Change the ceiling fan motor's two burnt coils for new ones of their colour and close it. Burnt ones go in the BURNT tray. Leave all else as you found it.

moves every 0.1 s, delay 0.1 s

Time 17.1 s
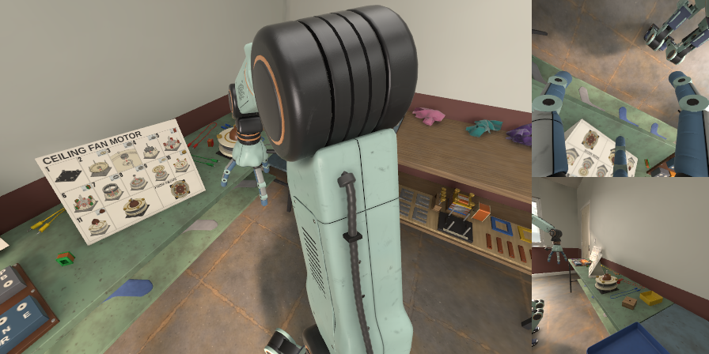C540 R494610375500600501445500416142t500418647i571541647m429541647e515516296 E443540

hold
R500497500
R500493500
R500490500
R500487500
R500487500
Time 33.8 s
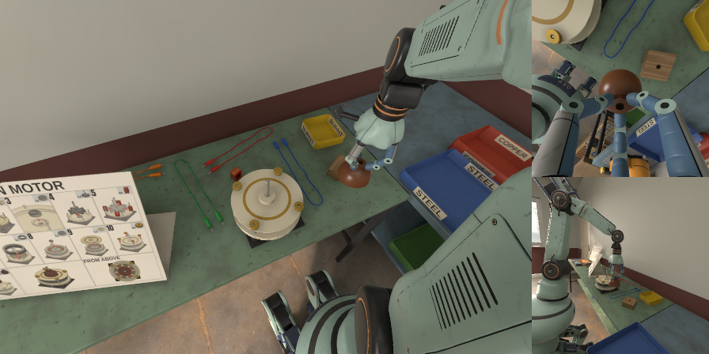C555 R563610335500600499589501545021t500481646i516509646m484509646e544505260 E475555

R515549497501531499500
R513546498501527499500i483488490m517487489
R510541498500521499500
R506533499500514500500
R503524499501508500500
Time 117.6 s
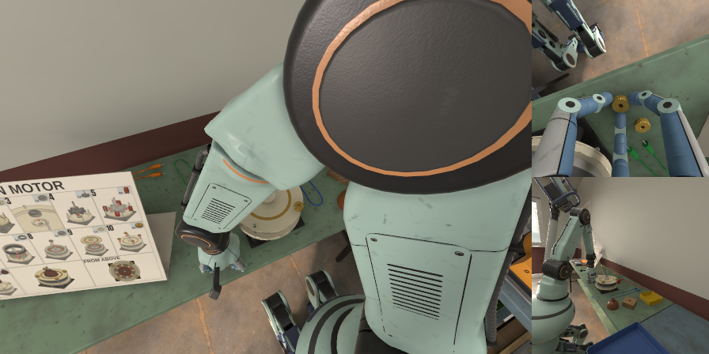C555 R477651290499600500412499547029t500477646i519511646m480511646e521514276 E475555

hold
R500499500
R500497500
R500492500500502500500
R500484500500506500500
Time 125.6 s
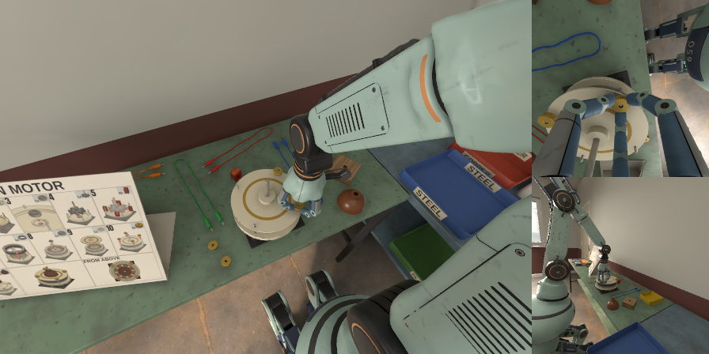C555 R525629318499600500462500407019t500484646i516509646m485509646e547505260 E475555

R500500499500467500500
R500500499500488500500
hold
Rm522487486
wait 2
Rt500510496i489492494m512493494
R500501499500505500500t500501500i499500500m501500500
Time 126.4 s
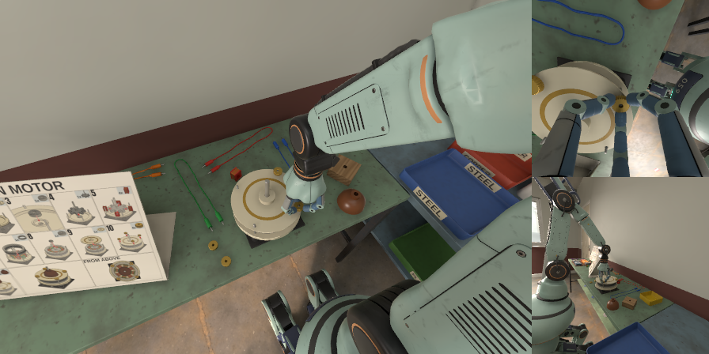C555 R525629318500600500512500401019t500484647i516509646m485509646e547505260 E475555

R500501499500525500500t500498500i502501500m498501500
R500501500500545500500t500496500i503502500m496502500
R500501500500555500500t500494499i505503500m494502500
R500500500500557500500t500494499i504503500m494502500
R500500500500558500500i502501500m497501500
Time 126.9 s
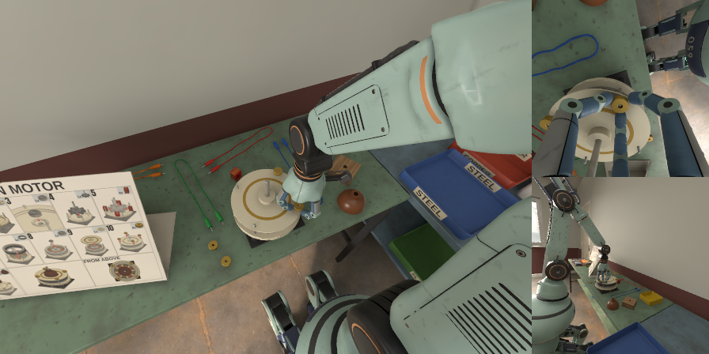C555 R525629318500600501447500415029t500478647i520511646m481511646e547505260 E475555

R500500500499557500500t500499500
R500500500499556500500
R500500500500556500500
R500500500500558499500
R500500500500558499500
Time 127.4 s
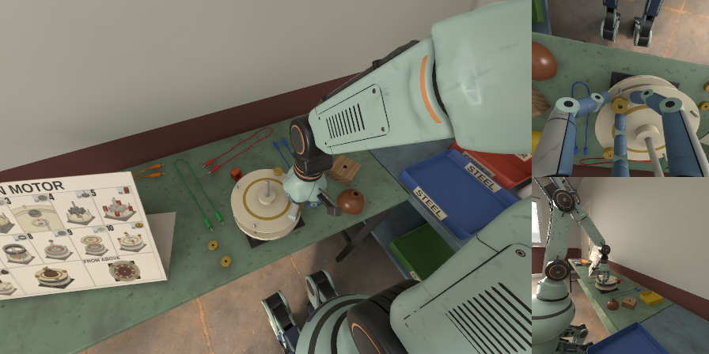C555 R525629318500600500400499506033t500475646i521512646m479512646e547505260 E475555

R500500501500557500500
R500500500500557500500
R500500500500558500500
R500500500500556500500
R500500500500556500500
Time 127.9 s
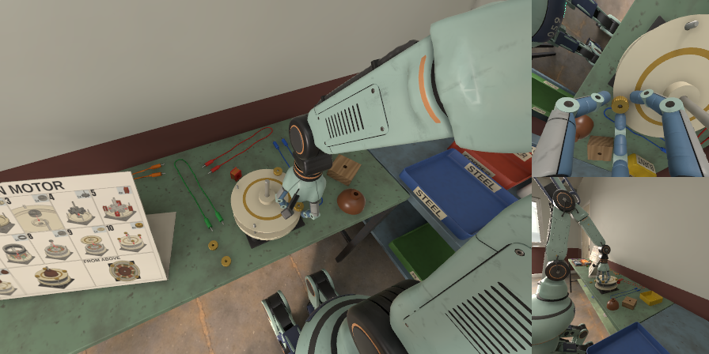C555 R525629318500600500459500591033t500475646i521512646m479512646e547505260 E475555

R500500500500557500500
R500500500500557500500
R500500500500557500500
R500500500500556500500
R500500500500557500500
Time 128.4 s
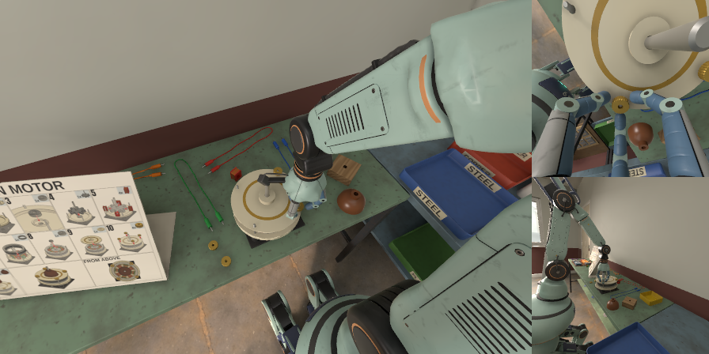C555 R525629318500600500561500579033t500475646i521512646m479512646e547505260 E475555

R500500500500557500500
R500500500500556500500
R500500500500557499500
R500500500500557499500
R500500500500557500500
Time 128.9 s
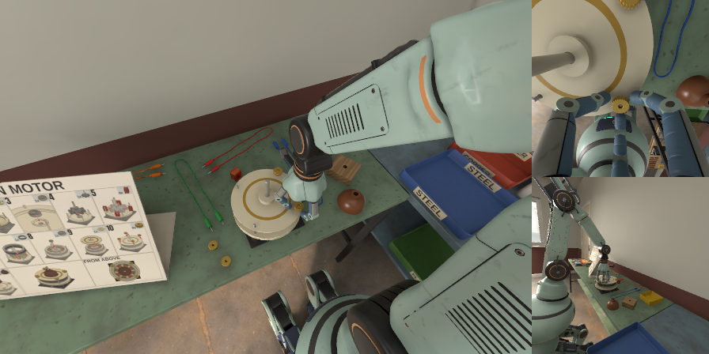C555 R525629318500600500600500494033t500475646i521512646m479512646e547505260 E475555

R500500500500553500500
R500500500500533500500
R500500500500511500500
hold
hold
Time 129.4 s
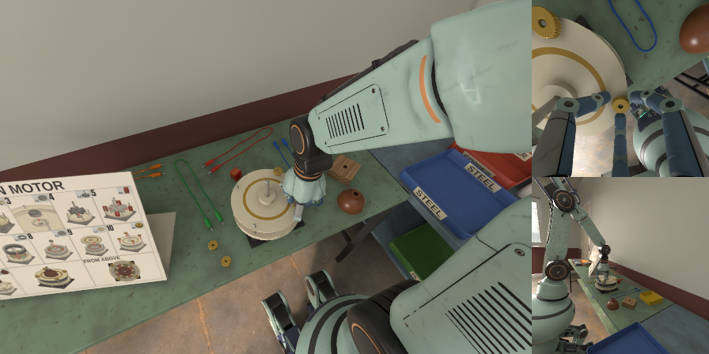C555 R525629318500600500571501429033t500475646i521512646m479512646e547505260 E475555

Rt500505500i497499500m504498500
R500500500500499500500
Rt500505500
R500500500500499500500t500505500i497498500m504498500
R500500500500496500500t500505500i497498500m504498500
R500500500500489500500t500500499i497498501m504498500
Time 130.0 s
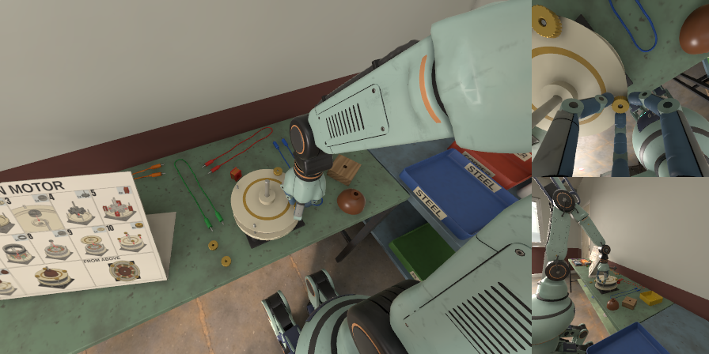C555 R525629318500600500572501430024t500481647i518511646m483510646e547505260 E475555

R500500500500471500500t500501499i500500501m501499499
R500500499500453500500t500507497i494496497m507496496
R500500500500446500500t500513495i487492492m513493492
R500500500500445500500t500516493i483490490m518491490
R500499500500443500500
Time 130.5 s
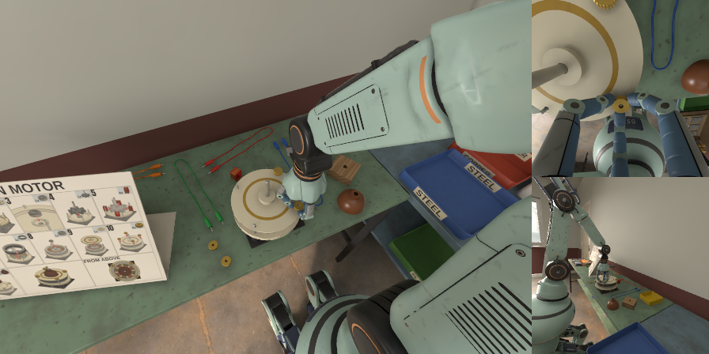C555 R525629318500600500599500485020t500483646i516510646m484508646e547505260 E475555

R501499500500443501500i486489491m517493491
R501499501500443501500
R500499501500444500500m517494491
R500499501500444500500
R500499501500444500500
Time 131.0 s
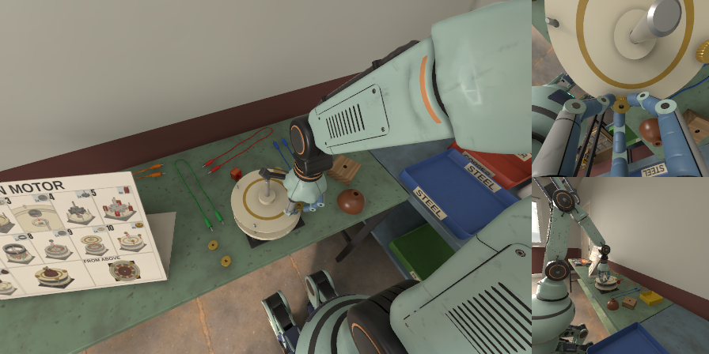C555 R525629318500600500568500573019t500484646i516510646m484507645e547505260 E475555

R499499501500444500500
R499499501500443501500
R499499501500443501500i486488491m518494491
R499499501500444500500
R498499501500444500500
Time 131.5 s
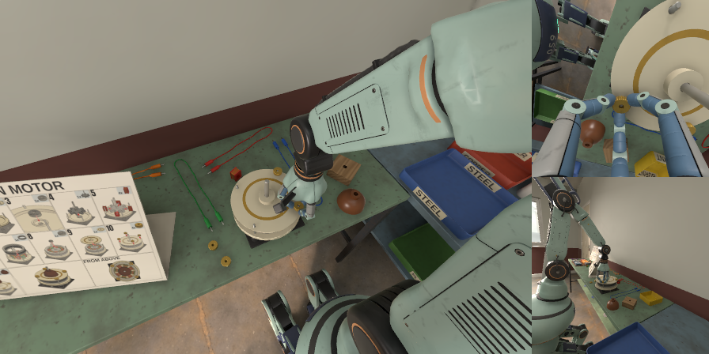C555 R525629318500600500460500592019t500484646i515510646m484508646e547505260 E475555

R498499500500444501500
R498499500500444501500m518495491
R498499499500444500500
R498499499500444500500
R499499499500443501500
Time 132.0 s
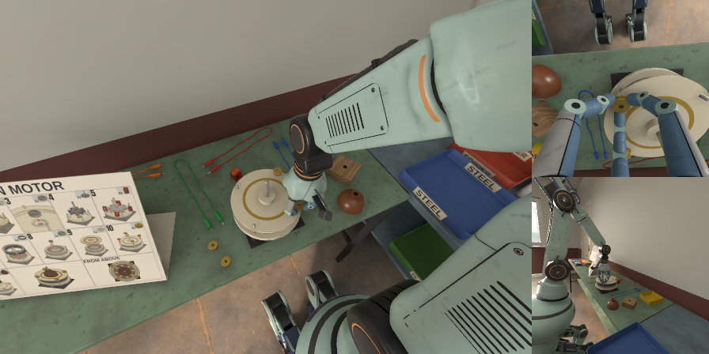C555 R525629318500600500400500509019t500483646i516509646m485508645e546505260 E475555

R499499499500444501500
R499499498500443500500
R499499498500445500500
R500499498500445500500i486489492m518496492
R500499498500444500500
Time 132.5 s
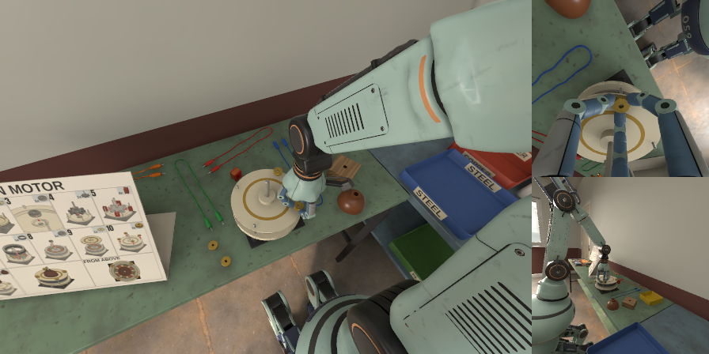C555 R525629318500600500444500417019t500483646i516509646m485508645e547505260 E475555

R500499498500447500500
R501499499499467500500
R501499499499489500500
hold
hold
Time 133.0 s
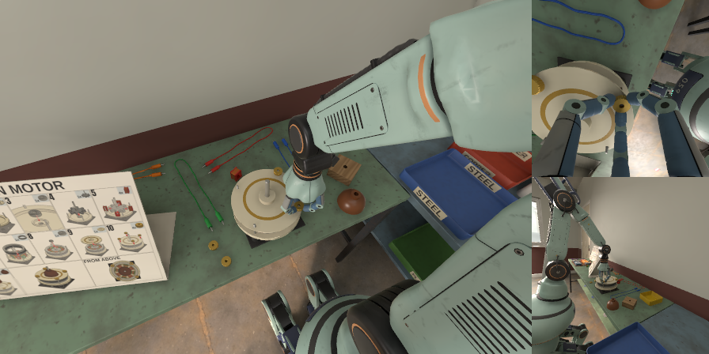C555 R525629318500600500512500401019t500484646i517509646m486509646e547505260 E475555

Rt500507497i492494496m509497496
R501500499500505500500t500501500i499500500m501500500
R501500499500525500500t500498500i502501500m498501500
R501500499500546500500t500496500i503502500m496502500
R501500499500556500500t500494500i504503500m495503500
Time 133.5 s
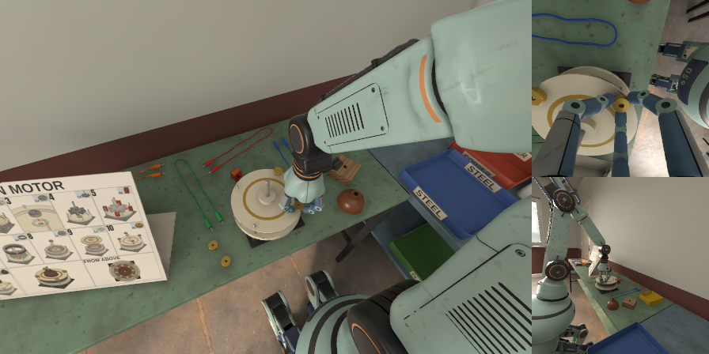C555 R525629318500600500487500401023t500481647i519510647m484510646e547505260 E475555

R500500499500557500500t500494499i504503500m495503500
R500500500500557500500t500496500i501501500m496502500
R500500500499557500500t500499500
R500500500499557500500i499500500m499500500
R500500500500557499500
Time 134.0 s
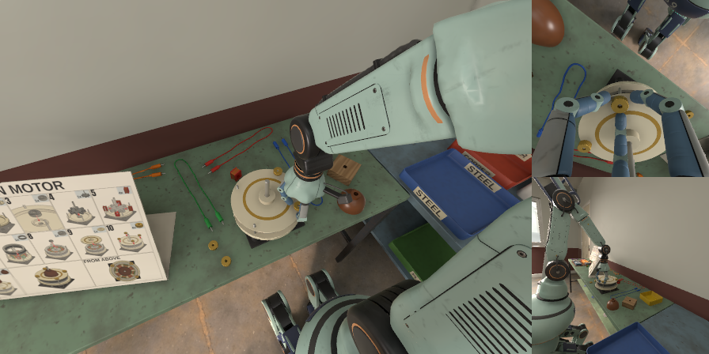C555 R525629318499600500407499464033t500475647i522512647m479513646e547505260 E475555

R500500500500558499500
R500500500500558500500
R500500500500557500500
R500500500500557500500
R500500500500557500500
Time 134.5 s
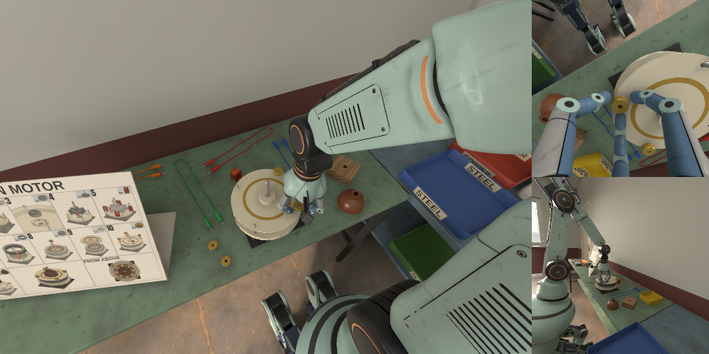C555 R525629318500600500424500565033t500476647i521512647m479513646e547505260 E475555

R500500500500557500500
R500500500500558500500
R500500500500557500500
R500500500500557500500
R500500500500557500500
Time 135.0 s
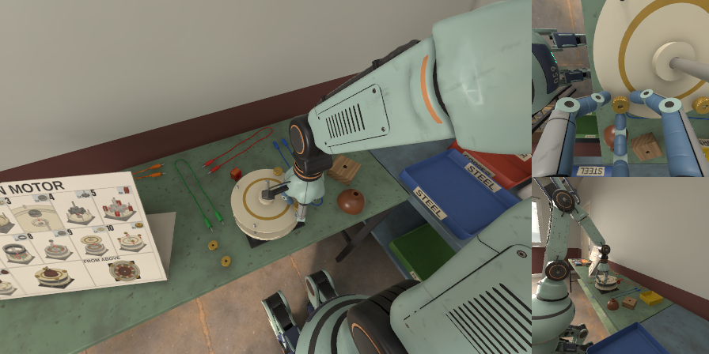C555 R525629318500600500523500597033t500476647i521512647m479513646e547505260 E475555

R500500500500556500500
R500500500500557500500
R500500500500558500500
R500500500500557500500
R500500500500557500500
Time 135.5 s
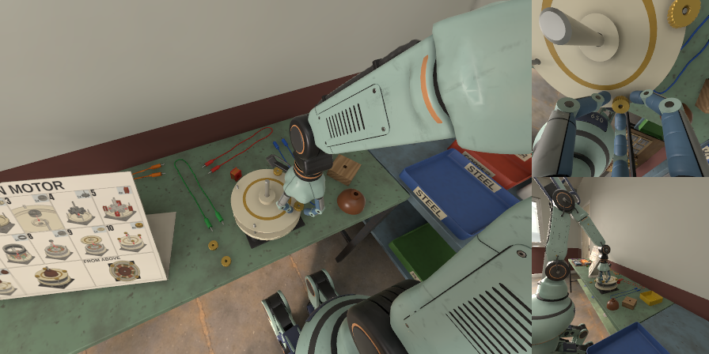C555 R525629318499600500597500526033t500476647i521512647m479513646e547505260 E475555

R500500500500556500500
R500500500500558500500
R500500500500553499500
R500500500500532499500
R500500500500512500500
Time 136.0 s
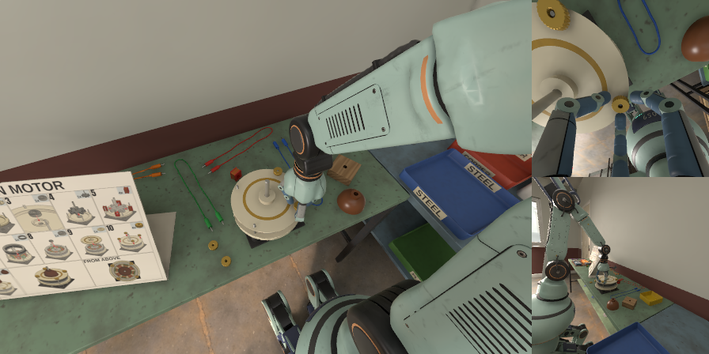C555 R525629318500600501574500433033t500476647i521512647m479513646e547505260 E475555

R500500500
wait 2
Rt500505500i495498500m503498500
R500500500500499500500
Rt500505500i495497500m503498500
R500500500500499500500t500505500i495497500m504498500
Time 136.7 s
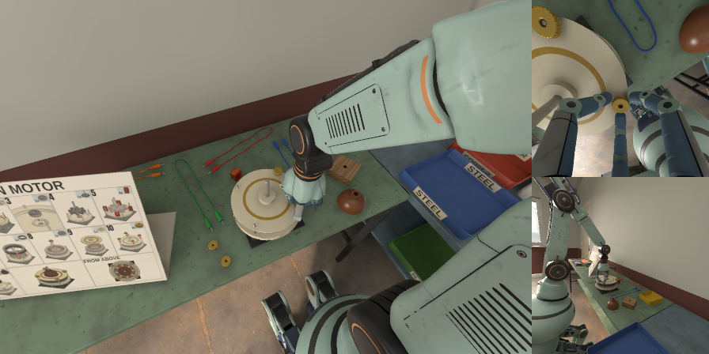C555 R525629318500600501571501430027t500479647i518511647m480511646e547505260 E475555

R500500500500496500500t500501500i495497500
R500500500500489500500i500500499m504498500
R500500500500471500500t500502499i498498499m500499500
R500500500500453500500t500508497i492494496m506497497
R500500500500446500500t500512495i485490492m513494493
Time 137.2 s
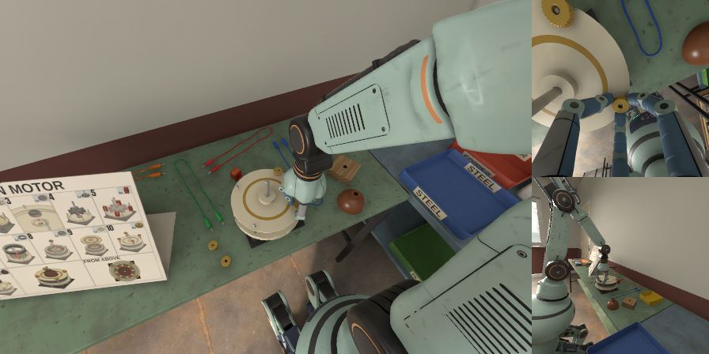C555 R525629318500600501585501448023t500481647i516511647m483509647e547505260 E475555

R500500500500445500500t500515493i480487489m518491490
R500500500500444500500i482487489
R500500500500444501500
R500499500499444501500
R500499500500443500500
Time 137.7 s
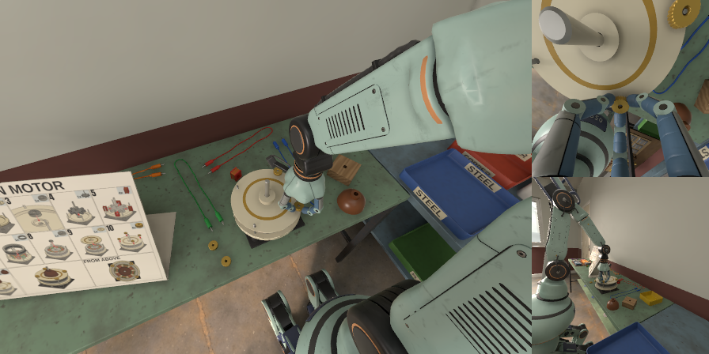C555 R525629318499600501588500547019t500483646i514511647m484509646e547505260 E475555

R500500500500444500500
R500499499500443500500
R500499500500445500500
R500500500500445500500
R500499500500444500500
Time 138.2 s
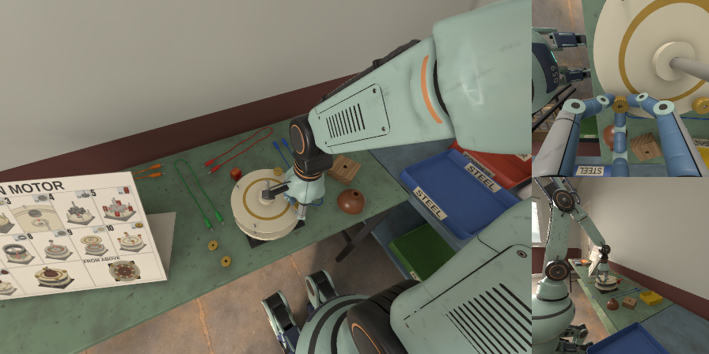C555 R525629318500600500500500600019t500483646i514511647m484508646e547505260 E475555

R500499500500443500500i484486489
R500500500500444500500
R500499500500444500500
R500499500500444500500
R500500500500444500500
